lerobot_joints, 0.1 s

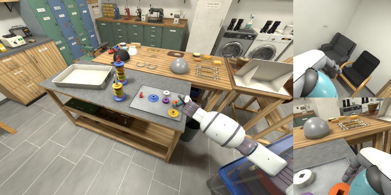R joints 39 46 -43 104 3 -59 118, 755 -275 31, 51 40 -76, 62 -79 1, 41, tips 21 16 153, 22 98 154, 9 55 93. L joints 15 136 13 135 -103 103 14, 498 492 620, 70 49 -52, 58 -82 0, 119, tips 21 14 152, 30 -130 154, 6 -130 154. Torso joints 529. Base. Head -2 45. Camera 158 -3 688, 71 -3 -70, -4 -100 0
{"right_j1.pos": 38.6, "right_j2.pos": 46.0, "right_j3.pos": -42.6, "right_j4.pos": 103.9, "right_j5.pos": 3.4, "right_j6.pos": -59.4, "right_j7.pos": 117.8, "right_grip.pos": 34, "right_thumb_x.pos": 21.4, "right_thumb_y.pos": 15.7, "right_thumb_z.pos": 152.9, "right_index_x.pos": 21.6, "right_index_y.pos": 98.5, "right_index_z.pos": 154.4, "right_middle_x.pos": 8.7, "right_middle_y.pos": 54.8, "right_middle_z.pos": 92.6, "left_j1.pos": 15.1, "left_j2.pos": 136.5, "left_j3.pos": 13.2, "left_j4.pos": 134.9, "left_j5.pos": -102.9, "left_j6.pos": 102.8, "left_j7.pos": 13.8, "left_grip.pos": 100, "left_thumb_x.pos": 21.4, "left_thumb_y.pos": 13.5, "left_thumb_z.pos": 151.9, "left_index_x.pos": 29.9, "left_index_y.pos": -129.6, "left_index_z.pos": 153.6, "left_middle_x.pos": 5.8, "left_middle_y.pos": -130.1, "left_middle_z.pos": 154.5, "t1.pos": 529.1, "forward.pos": 0.0, "left.pos": 0.0, "turn_left.pos": 0.0, "pan.pos": -2.2, "tilt.pos": 44.6}

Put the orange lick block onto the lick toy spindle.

{"right_j1.pos": 38.3, "right_j2.pos": 45.6, "right_j3.pos": -42.6, "right_j4.pos": 103.3, "right_j5.pos": 2.8, "right_j6.pos": -58.9, "right_j7.pos": 118.0, "right_grip.pos": 29, "right_thumb_x.pos": 21.4, "right_thumb_y.pos": 19.7, "right_thumb_z.pos": 152.9, "right_index_x.pos": 21.6, "right_index_y.pos": 93.5, "right_index_z.pos": 154.4, "right_middle_x.pos": 8.7, "right_middle_y.pos": 54.9, "right_middle_z.pos": 91.9, "left_j1.pos": 15.1, "left_j2.pos": 136.5, "left_j3.pos": 13.2, "left_j4.pos": 134.9, "left_j5.pos": -103.0, "left_j6.pos": 102.8, "left_j7.pos": 13.8, "left_grip.pos": 100, "left_thumb_x.pos": 21.3, "left_thumb_y.pos": 13.5, "left_thumb_z.pos": 151.9, "left_index_x.pos": 29.9, "left_index_y.pos": -129.5, "left_index_z.pos": 153.6, "left_middle_x.pos": 5.8, "left_middle_y.pos": -130.1, "left_middle_z.pos": 154.5, "t1.pos": 529.0, "forward.pos": 0.0, "left.pos": 0.0, "turn_left.pos": 0.0, "pan.pos": -2.2, "tilt.pos": 44.6}
